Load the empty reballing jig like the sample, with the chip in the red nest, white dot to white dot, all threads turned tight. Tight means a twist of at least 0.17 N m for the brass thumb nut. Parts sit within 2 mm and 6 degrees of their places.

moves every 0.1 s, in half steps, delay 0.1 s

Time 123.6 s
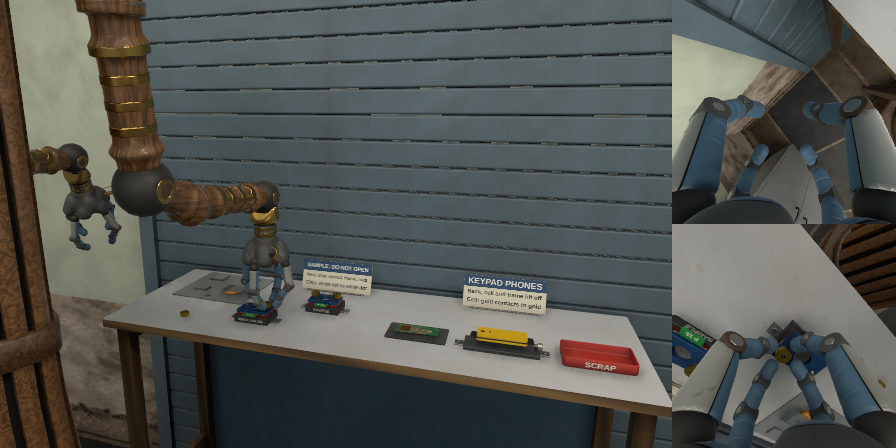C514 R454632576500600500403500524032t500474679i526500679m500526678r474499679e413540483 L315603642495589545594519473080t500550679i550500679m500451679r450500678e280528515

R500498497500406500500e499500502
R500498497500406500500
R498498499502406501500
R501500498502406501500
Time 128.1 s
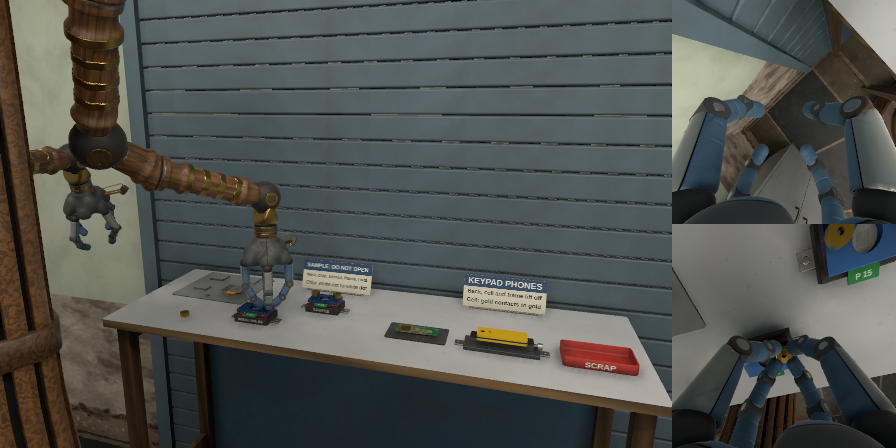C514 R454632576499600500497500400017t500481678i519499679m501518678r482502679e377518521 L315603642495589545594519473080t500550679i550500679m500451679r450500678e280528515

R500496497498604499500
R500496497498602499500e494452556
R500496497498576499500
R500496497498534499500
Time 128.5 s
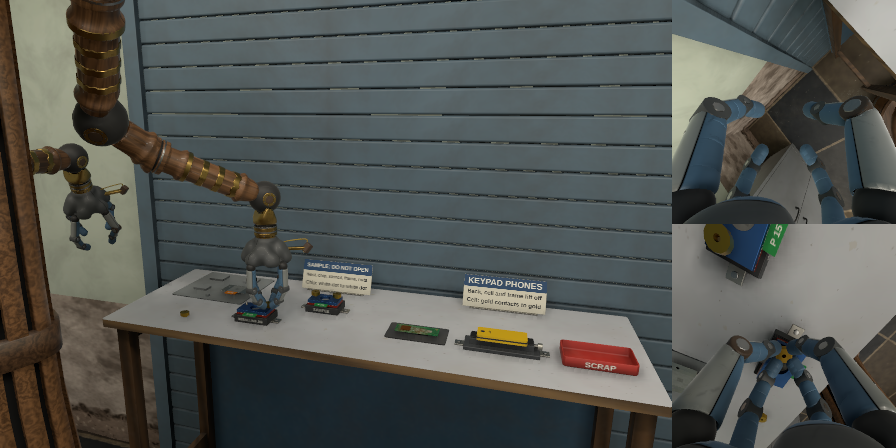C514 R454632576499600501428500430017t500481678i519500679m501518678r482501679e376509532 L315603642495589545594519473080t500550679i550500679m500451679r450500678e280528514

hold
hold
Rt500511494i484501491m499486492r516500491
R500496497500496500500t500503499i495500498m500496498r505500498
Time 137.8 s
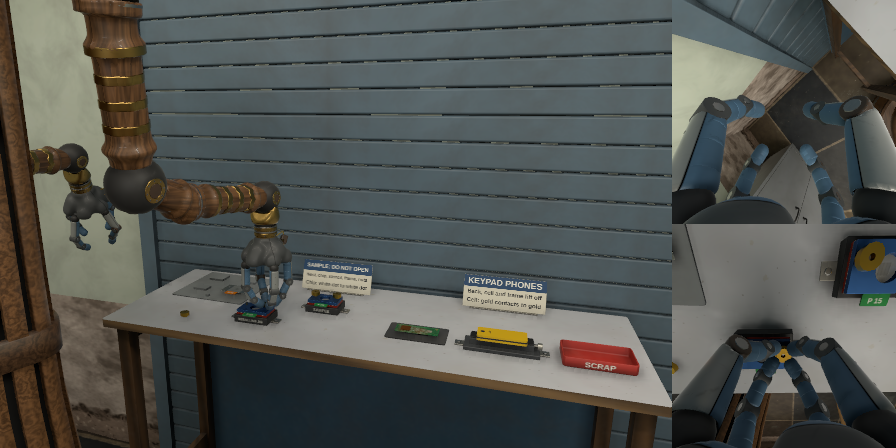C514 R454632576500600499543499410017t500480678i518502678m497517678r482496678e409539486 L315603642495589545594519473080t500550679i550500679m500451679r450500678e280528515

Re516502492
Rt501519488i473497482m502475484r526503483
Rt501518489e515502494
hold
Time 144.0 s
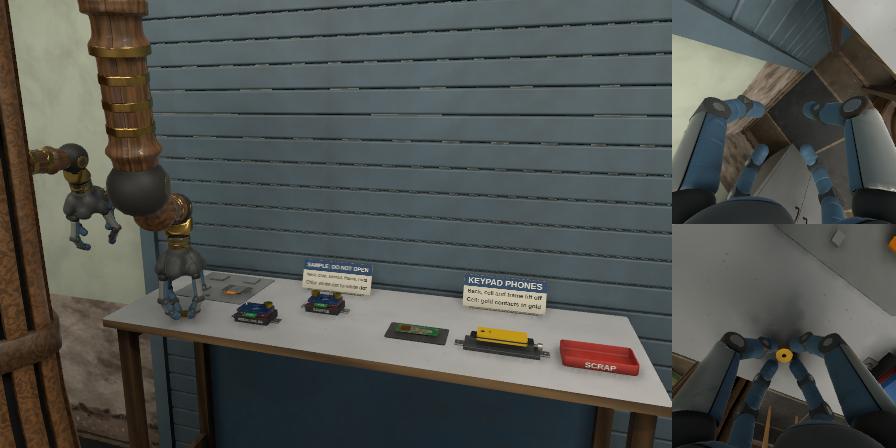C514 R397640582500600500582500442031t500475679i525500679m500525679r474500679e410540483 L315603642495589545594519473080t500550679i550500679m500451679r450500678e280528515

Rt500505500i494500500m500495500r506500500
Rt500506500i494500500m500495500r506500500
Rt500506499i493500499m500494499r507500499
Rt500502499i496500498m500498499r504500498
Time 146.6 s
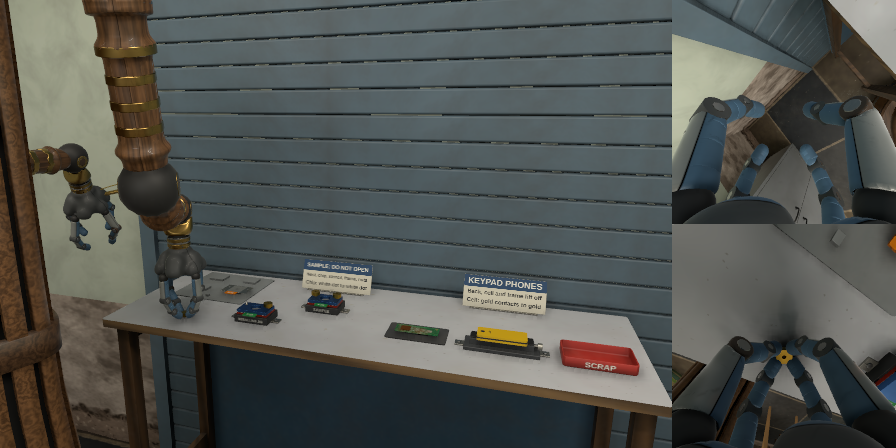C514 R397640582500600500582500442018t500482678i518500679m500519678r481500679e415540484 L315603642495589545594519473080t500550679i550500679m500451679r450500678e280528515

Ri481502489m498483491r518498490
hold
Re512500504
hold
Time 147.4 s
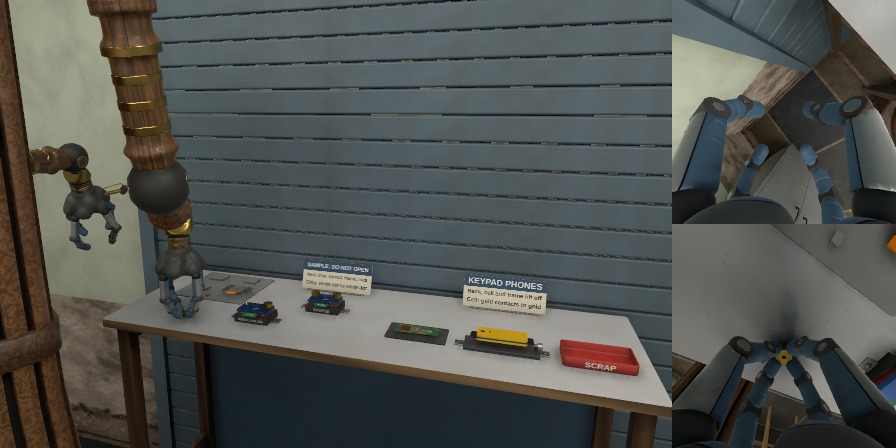C514 R397640582500600500582500442018t500482678i518500679m499519678r481500679e420539485 L315603642495589545594519473080t500550679i550500679m500451679r450500678e280528515

R501498498e517498508
Re521498509
hold
Re518496509
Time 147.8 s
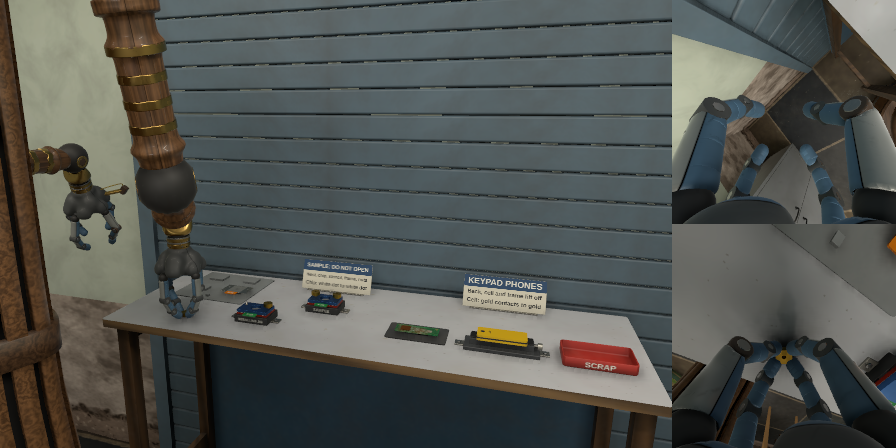C514 R397640582500600500582500442018t500482678i518500679m499519678r481500679e423539486 L315603642495589545594519473080t500550679i550500679m500451679r450500678e280528515

Ri481500489m500483490e524494511
Re526496513
R500492497
R501478498500496500500
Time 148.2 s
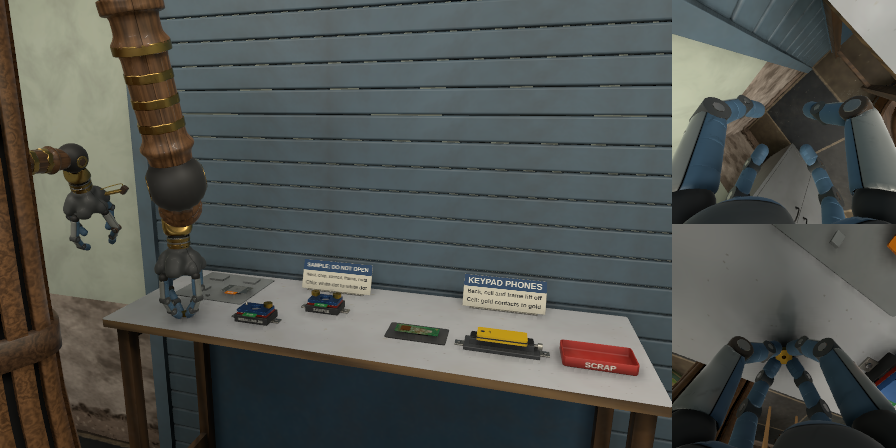C514 R397640582501600500582499442018t500482679i518500679m499519678r481500679e427538487 L315603642495589545594519473080t500550679i550500679m500451679r450500678e280528515

R504464495502488501500
R511454493502480501500e495506473
R523448493503474500500e491506470
R542448492503470500500e477508462
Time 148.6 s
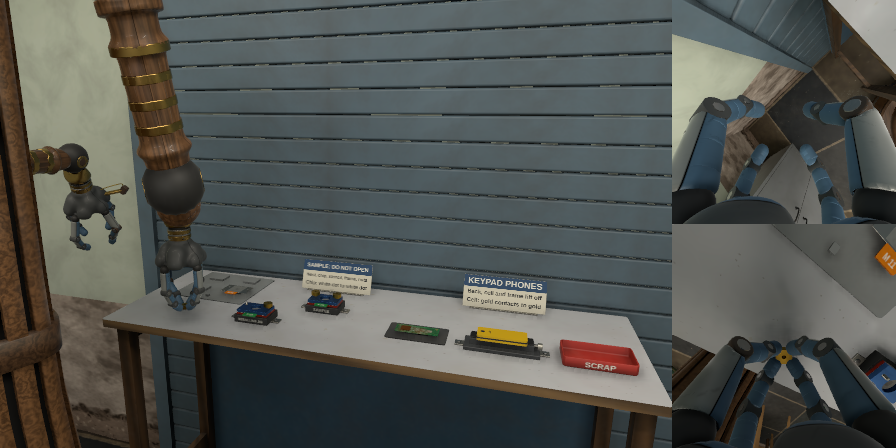C514 R398632581500600501588501452018t500482679i518500679m500519678r481500679e424540481 L315603642495589545594519473080t500550679i550500679m500451679r450500678e280528515

R553458488503468500500e466508463
R563470488501466498500
R568480487500466497500
R570490486498466496500
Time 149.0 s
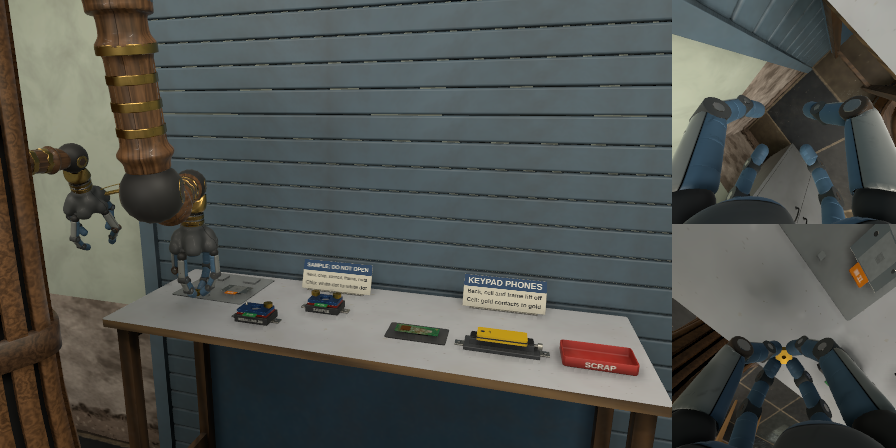C514 R409624580499600503596502472018t500482679i518500679m500519678r481500679e418541475 L315603642495589545594519473080t500550679i550500679m500451679r450500678e280528515

R570496486497468498500
R565500488497470498500
R554502489497476498500
R540504491497482498500
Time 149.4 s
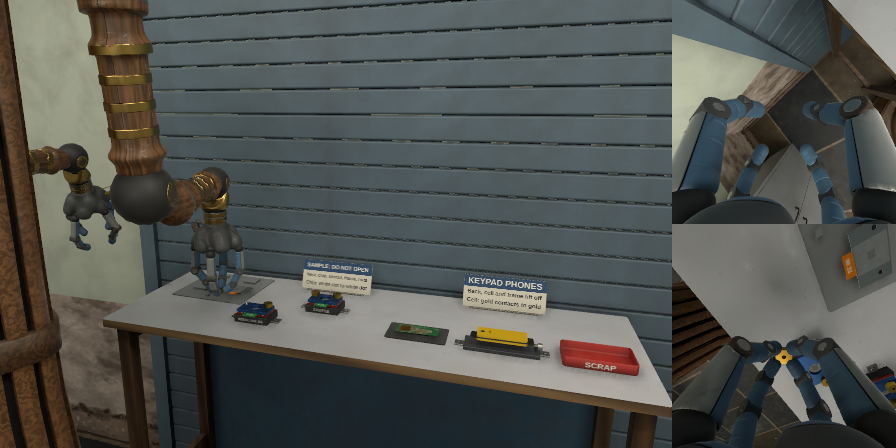C514 R425623578500600501600500499018t500482679i518500679m500519678r481500679e417541473 L315603642495589545594519473080t500550679i550500679m500451679r450500678e280528515

R525502494498466499500
R508500496498434499500e520498503
R500498497498414499500e519498502
R501498496500408500500i481500489m500484491r518500490
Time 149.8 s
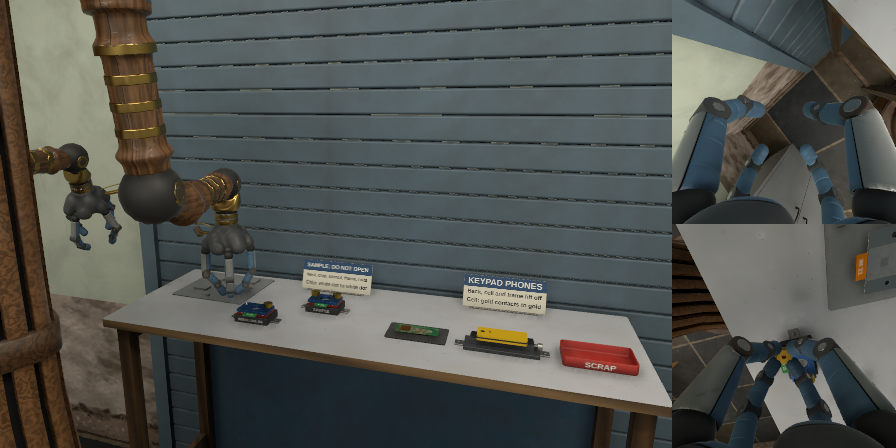C514 R429623577501600500593499537018t500482679i518500679m500519678r481500679e420541474 L315603642495589545594519473080t500550679i550500679m500451679r450500678e280528515

R500498497500404500500e511500499
R500498497500404500500
R502500497499406502500
R500498497499402502500e534498499
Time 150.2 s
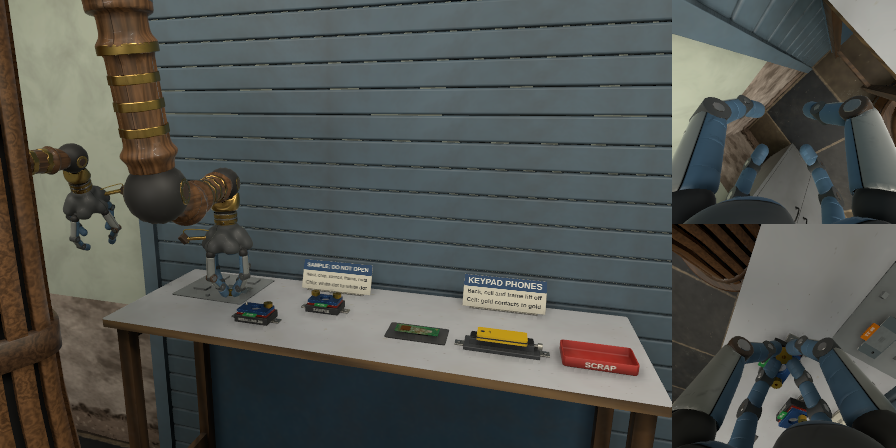C514 R429623577501600500545500589018t500482679i518499679m500519678r481500679e423541474 L315603642495589545594519473080t500550679i550500679m500451679r450500678e280528515

R500498497500398500500e550494498
R500498497502404501500
R501498496500412500500e557490502
R501498496499412502500
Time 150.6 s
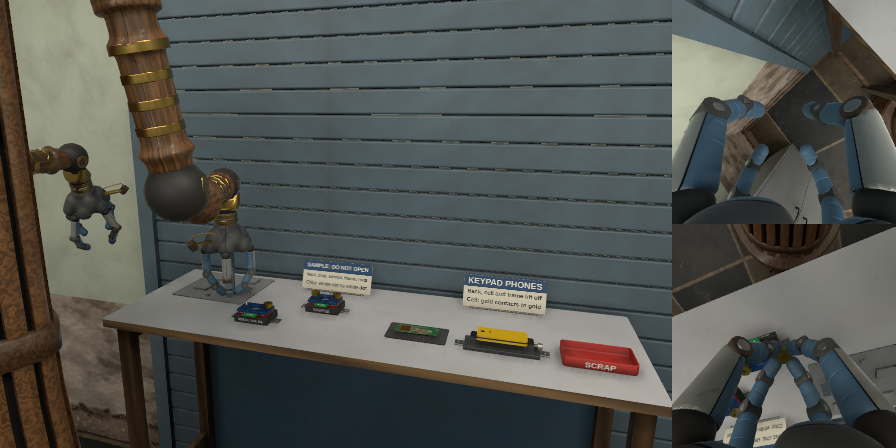C514 R430623577501600500472500596018t500482679i518499679m500519678r481500679e435539474 L315603642495589545594519473080t500550679i550500679m500451679r450500678e280528515

R500498497499404502500
R501498498500398503500
R501498498500396503500
R500498497502396501500
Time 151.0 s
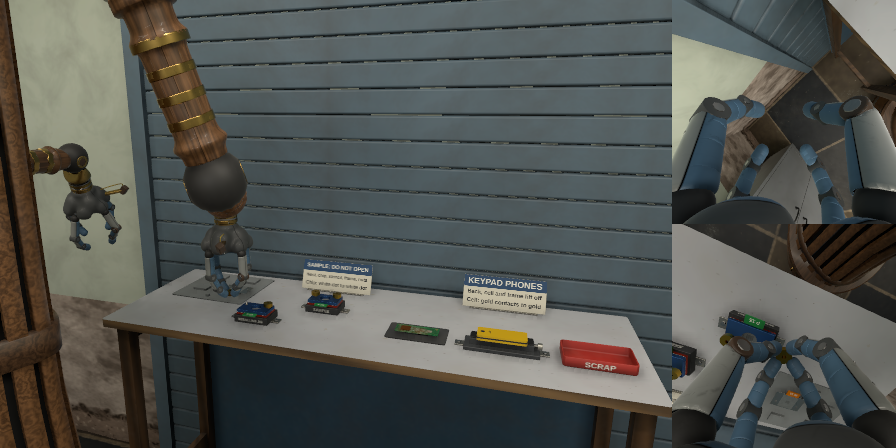C514 R429623577500600500419500559018t500482679i518499679m500519678r481500679e449535476 L315603642495589545594519473080t500550679i550500679m500451679r450500678e280528515

R500498497502396501500
R501498498499396502500
R501498498499396502500
R498498499500396503500
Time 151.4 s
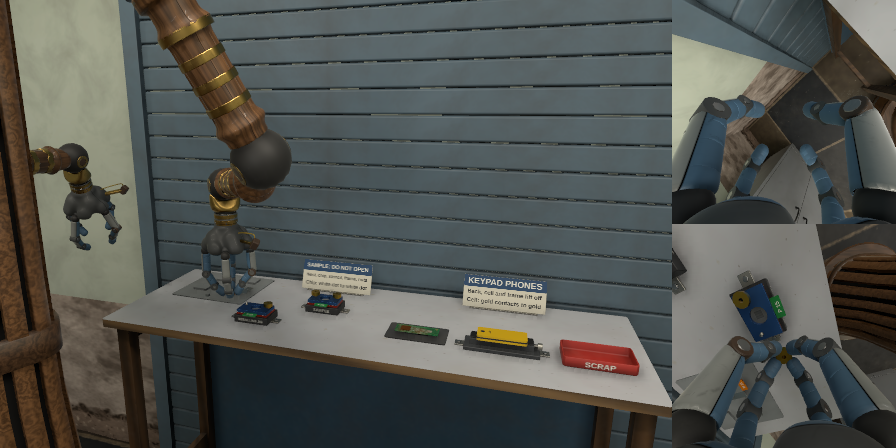C514 R430624577501600500404501473018t500482679i518499679m500519678r481500679e471523486 L315603642495589545594519473080t500550679i550500679m500451679r450500678e280528515

R498498499500396503500
R501496498499396502500
R501496498499396502500
R500498500500416503500
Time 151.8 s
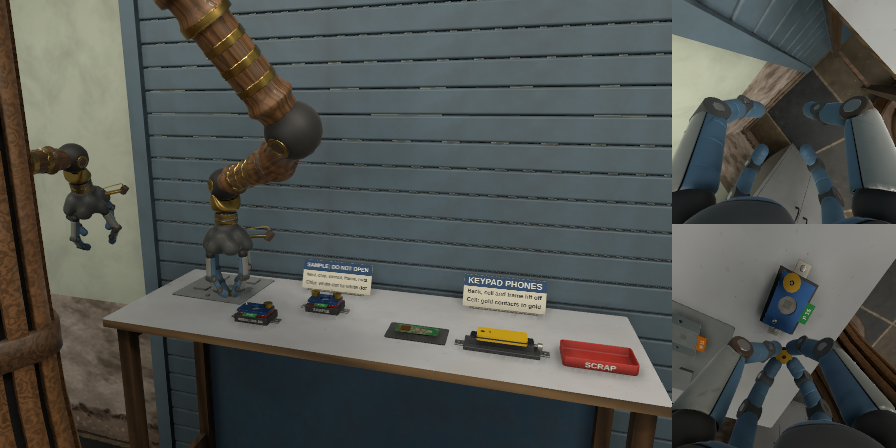C514 R430623577500600499454500411018t500482679i518499679m500519678r481500679e483510499 L315603642495589545594519473080t500550679i550500679m500451679r450500678e280528515

R498498499502460501500i481501489r518498490
hold
hold
R500498497499500502500
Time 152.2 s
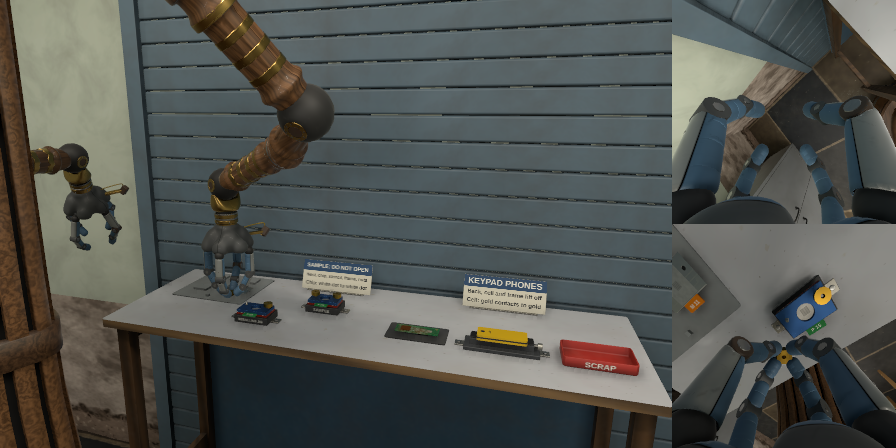C514 R430623577500600500480500402018t500482679i518500679m500519678r481500679e485508501 L315603642495589545594519473080t500550679i550500679m500451679r450500678e280528515

hold
hold
R512500504
R523504510
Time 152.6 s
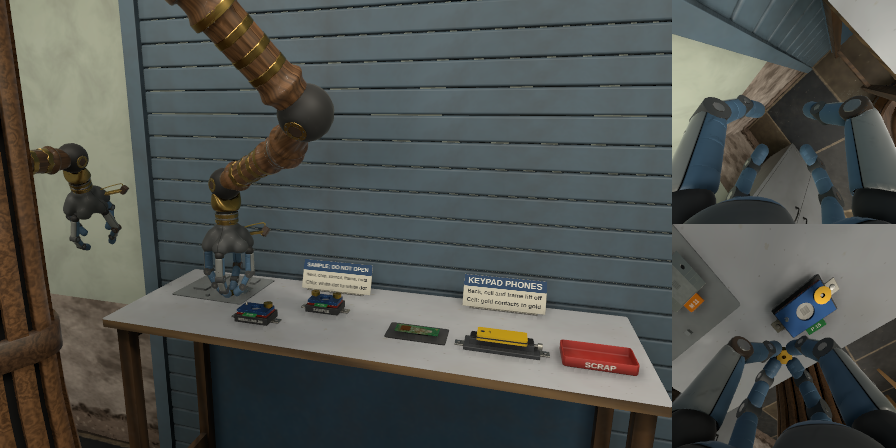C514 R429623577500600499480499402018t500482679i518500679m500519678r481500679e485507501 L315603642495589545594519473080t500550679i550500679m500451679r450500678e280528515

R532506515503500500500
R536510516
R531512512
R524514509
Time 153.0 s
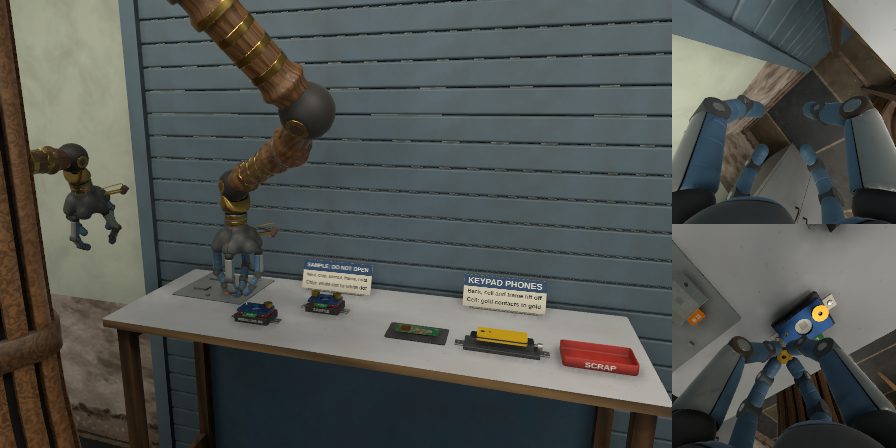C514 R437626581500600500480500402018t500482679i518500679m500519678r481500679e485506502 L315603642495589545594519473080t500550679i550500679m500451679r450500678e280528515

R512514504
R503512500
R501508498
R500504497
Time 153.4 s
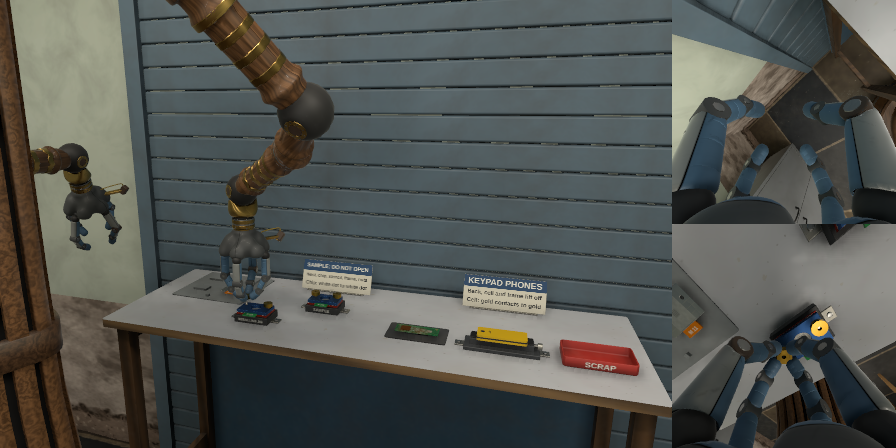C514 R439629582500600500480500402018t500482679i518500679m500519678r481500679e484507503 L315603642495589545594519473080t500550679i550500679m500451679r450500678e280528515

R500504497
R500508497
R501508498
R501506498
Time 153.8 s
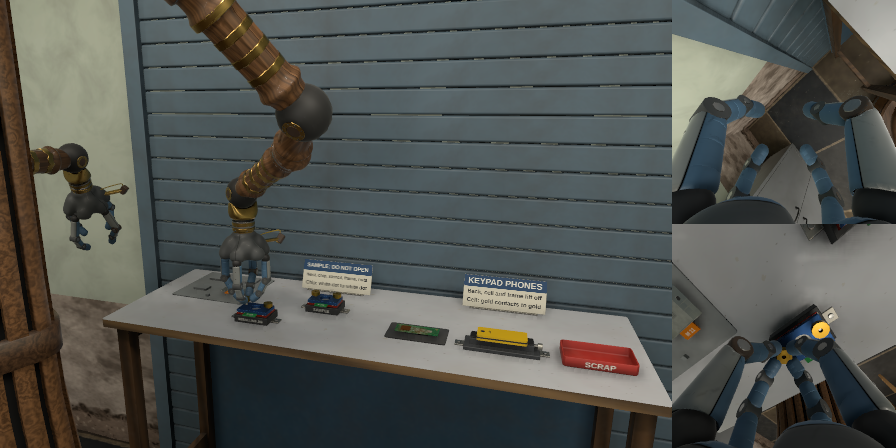C514 R439630582500600500480500402018t500482679i518500679m500519678r481500679e484508503 L315603642495589545594519473080t500550679i550500679m500451679r450500678e280528515

R500504497
hold
hold
Rt500514492i477501487m499481490r521499488
R500502497500506500500i477501486m499480489r522499487
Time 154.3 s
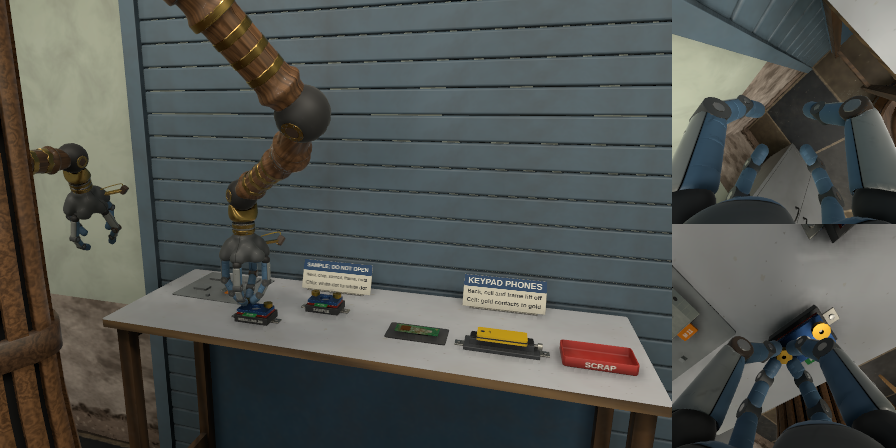C514 R439631582500600500480500402018t500482678i518500679m500519678r481500679e483508503 L315603642495589545594519473080t500550679i550500679m500451679r450500678e280528515

R500502497500542500500
R498502499500582500500r522498487
R500502497500600500500
R500502497500604500500
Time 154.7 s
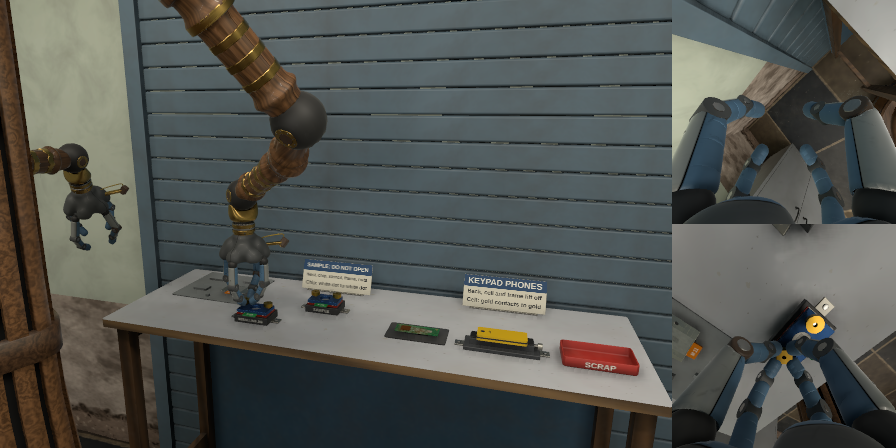C514 R439631582500600500442500418017t500482678i518500679m500519678r481500679e478515496 L316603642495589545594519473080t500550679i550500679m500451679r450500678e280528515

R498502499501604498500
R498502499501604498500
R498502499500602500500
R500502500500602500500
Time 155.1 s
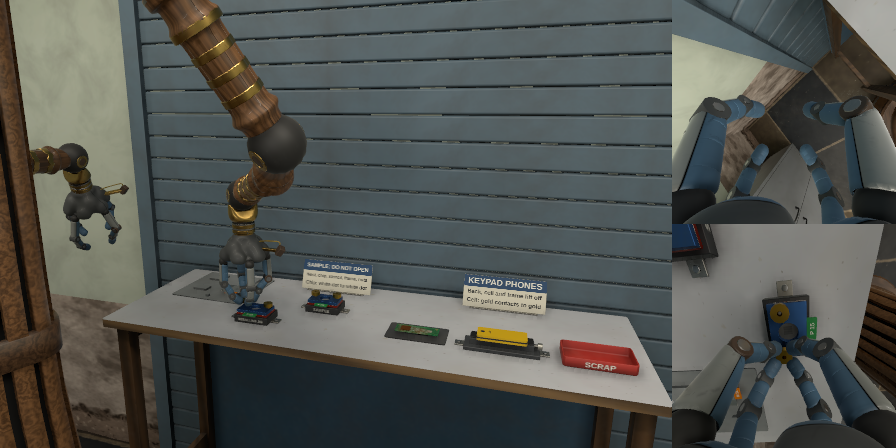C514 R439631582500600500401500483017t500482678i518500679m500519678r481500679e467525488 L315602642495589545594519473080t500550679i550500679m500451679r450500678e280528515

R500502500501604498500
R500502500501604498500
R500502500501602498500
R500502500500602497500
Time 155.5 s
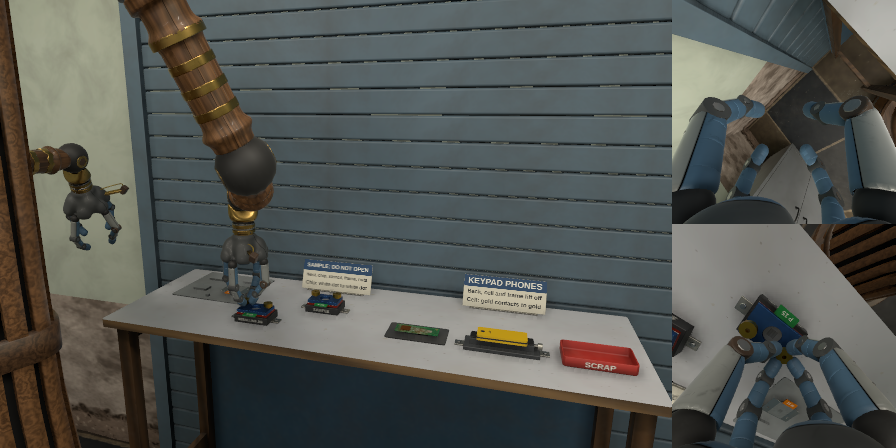C514 R439631581499600500418499558017t500482678i518500679m500519678r482500679e453533482 L315602642495589545594519473080t500550679i550500679m500451679r450500678e280528515

R500502500501604498500
R500502500501604498500e447518494
R500502500500604500500
R500502500500602500500
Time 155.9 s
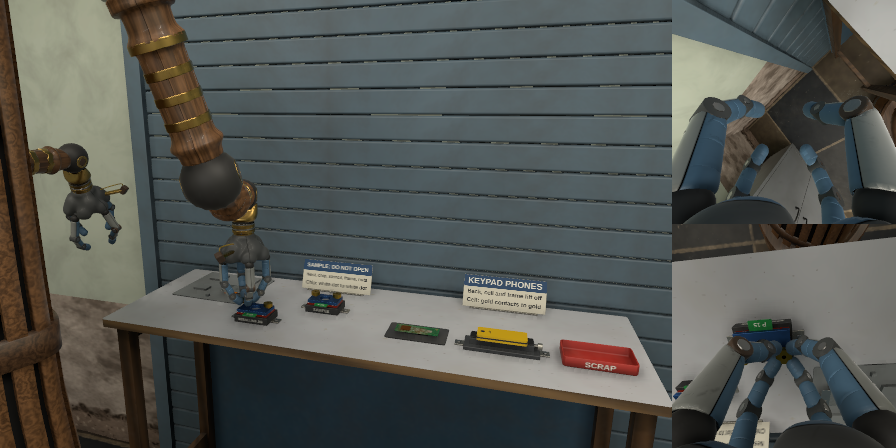C514 R439631582500600500483500599017t500482678i518499679m500518678r482500679e440537481 L315603642495589545594519473080t500550679i550500679m500451679r450500678e280528515

R501502498501602498500
R501502498501604498500
R501502498501602498500
R501502498501598498500e489500504
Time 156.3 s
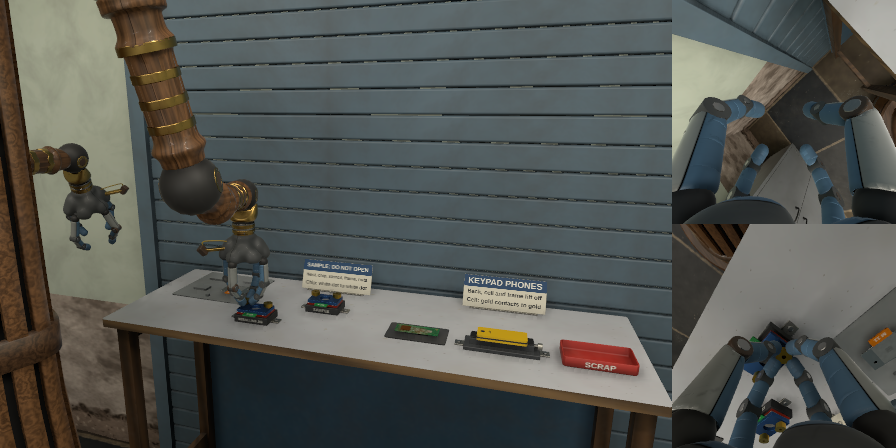C514 R439631582499600500558501581017t500482678i518499679m500518678r481500679e432539480 L315603642495589545594519473080t500550679i550500679m500451679r450500678e280528515

R501500498500598500500
R501500498500598500500
R501502498501598498500
R501502498501598498500
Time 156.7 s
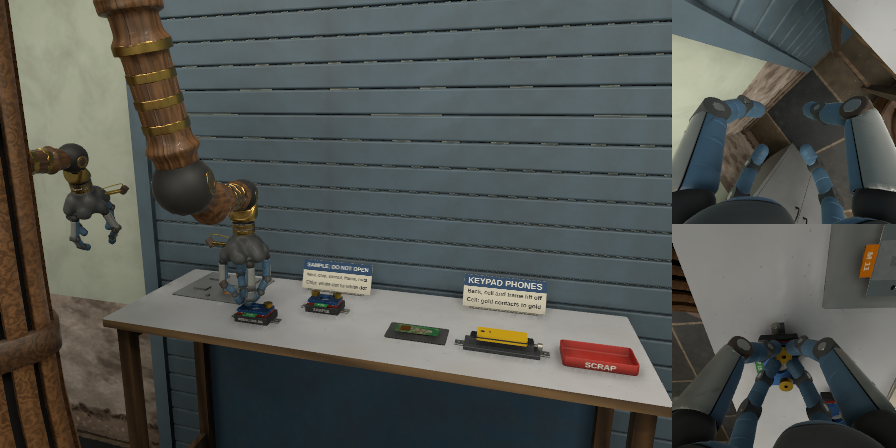C514 R439631582500600500598500521017t500482678i518499679m500518678r481500679e430539480 L315603642495589545594519473080t500550679i550500679m500451679r450500678e280528515

R501500498500598500500
R501500498500598500500
R501502498500598500500
R501500498501598498500
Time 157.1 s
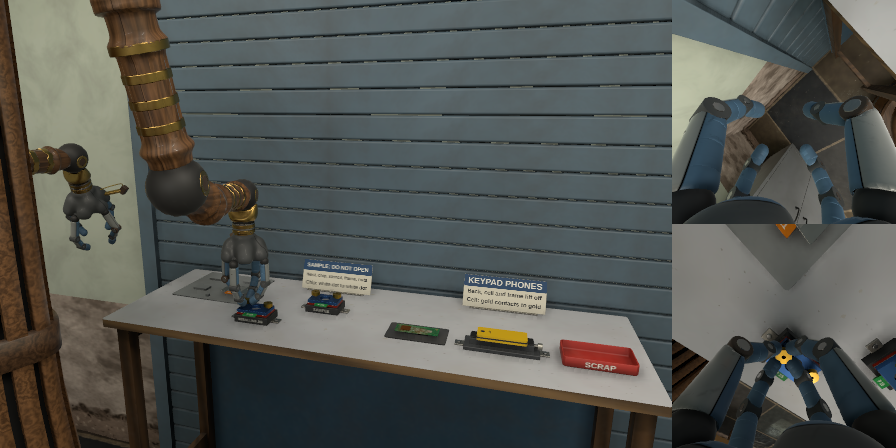C514 R439631582500600500586500448017t500482678i518499679m500519678r481500679e428539481 L315603642495589545594519473080t500550679i550500679m500451679r450500678e280528515

R501500498501596498500
R501500498500594500500
R501500498500580500500
R500500497500542500500
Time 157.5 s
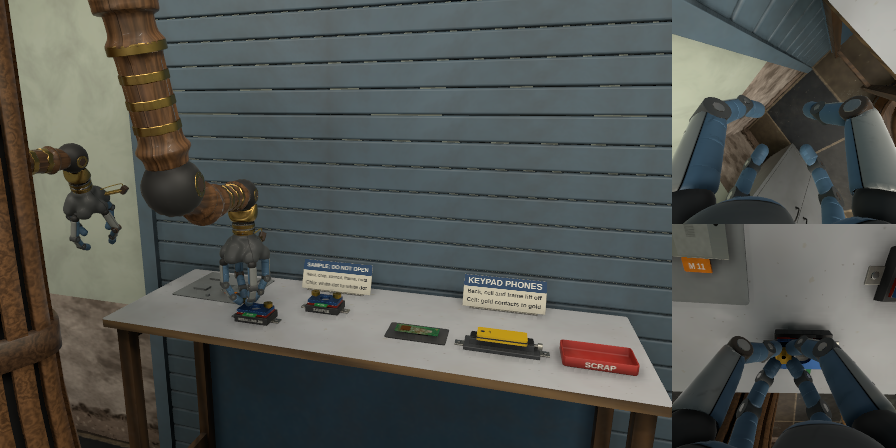C514 R439631582500600500530500405017t500482678i518500679m500519678r481500679e426539481 L315603642495589545594519473080t500550679i550500679m500451679r450500678e280528515

hold
hold
Rt501513493i480502488m498483491r519498490
R500500497501498498500t500505497i491501495m499493496r508499496
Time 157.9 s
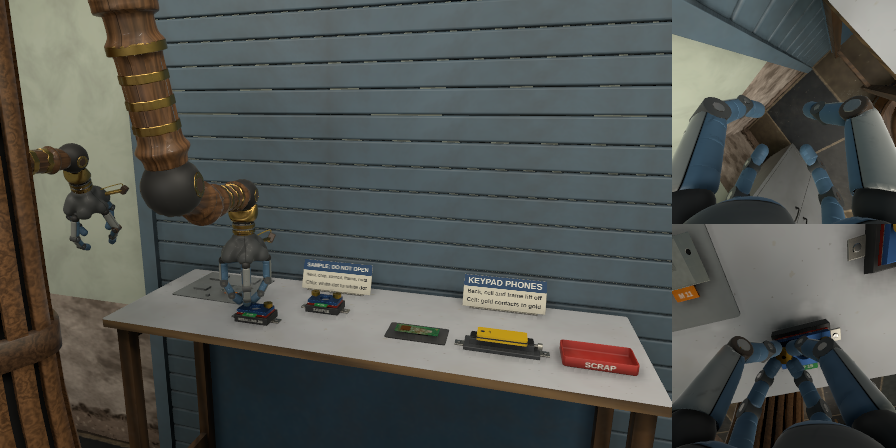C514 R439631582500600500519500402017t500482678i518500679m500519678r481500679e426539481 L315603642495589545594519473080t500550679i550500679m500451679r450500678e280528515

R500500497501492498500t500499500i501500500m500501500r499500500
R498502496500480500500t500499500
R498502496500450500500t500498500i501500500m500501500r499500500e510500500
R498500496500422500500t500498500i502500500m500502500r498500500
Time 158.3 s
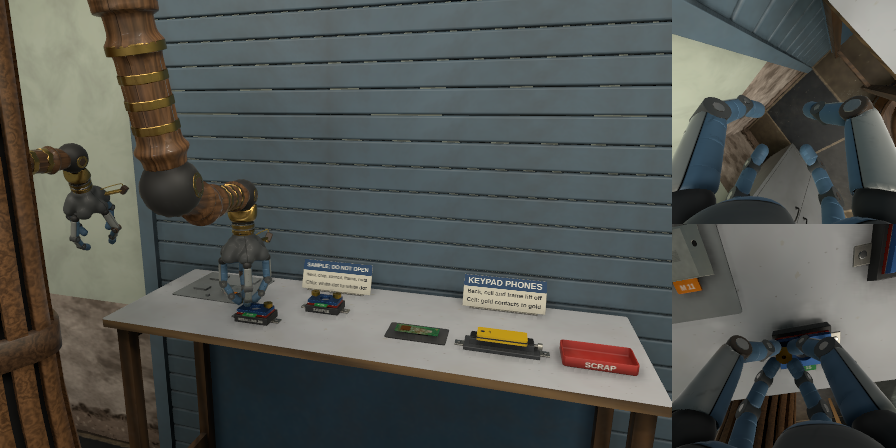C514 R439632582500600500538500408022t500480679i521500679m499521679r479499679e426539480 L315603642495589545594519473080t500550679i550500679m500451679r450500678e280528515

R500500497500408500500t500496499i504499499m500504499r495500499
R500500497499406502500t500495500i506499499m501506500r495501499
R500498497499406502500t500496500m501504500r496501500
R501498498502406501500i503500500
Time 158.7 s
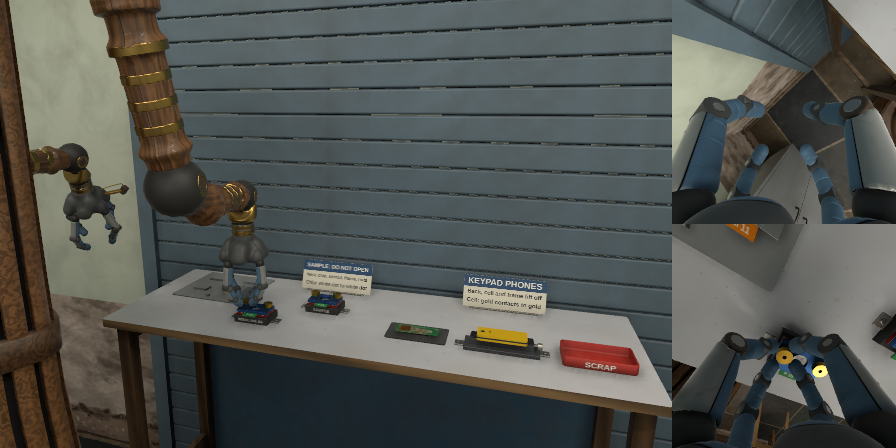C514 R439632581500600499590500456032t500474679i525500678m500526678r475500678e428539481 L315603642495589545594519473080t500550679i550500679m500451679r450500678e280528515

R501498498502406501500e511500499
R500498497500406500500i499500500
R502498497500404500500
R501500498500402500500
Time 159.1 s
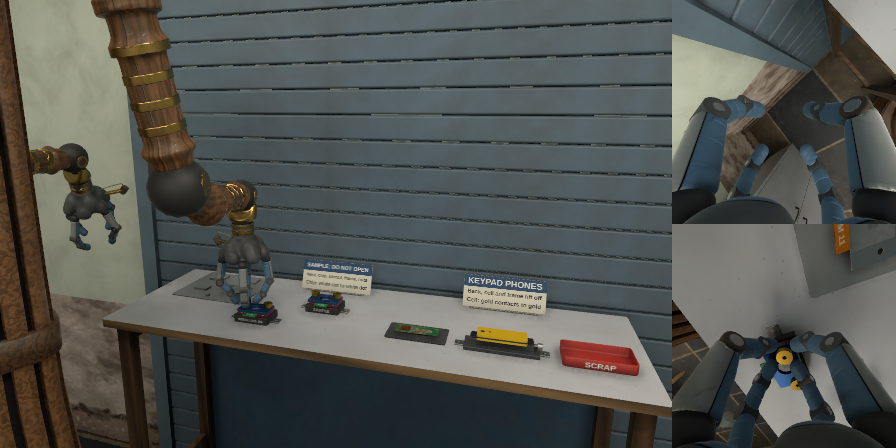C514 R439632581500600500596500527033t500474679i526499678m500526678r474500679e429539480 L315603642495589545594519473080t500550679i550500679m500451679r450500678e280528515

R500500497500402500500e520496500
R500498497500402500500
R501498498500402500500
R500498497500404500500
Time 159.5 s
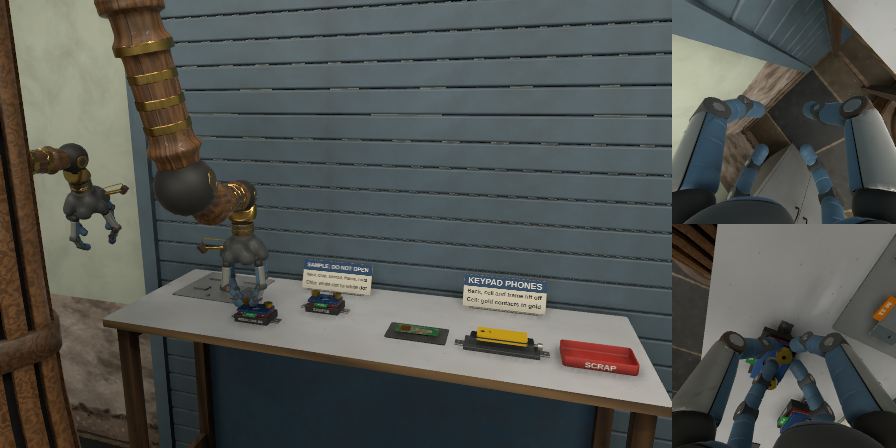C514 R439632582500600500551500586033t500474679i526499678m500526678r474500679e433539480 L315603642495589545594519473080t500550679i550500679m500451679r450500678e280528515

R500498497500404500500e530494501
R500498497500400500500
R502500497499398502500
R500500497499398502500e551488507
